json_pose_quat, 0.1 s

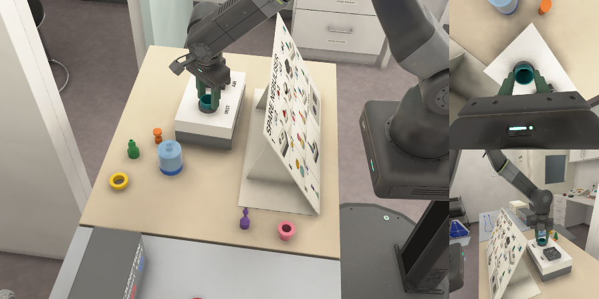R 569 -111 917, 0 0 -100, 71 -71 0, 41. Base. Camera 511 755 1737, 1 -65 -76, -100 -3 1
{"arm": {"position": [0.569, -0.111, 0.917], "rotation": [0.000, 0.924, 0.382, 0.000], "gripper": 0.041}, "base": [0.000, 0.000, 0.000]}

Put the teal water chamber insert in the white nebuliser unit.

{"arm": {"position": [0.569, -0.111, 0.916], "gripper": 0.054}}
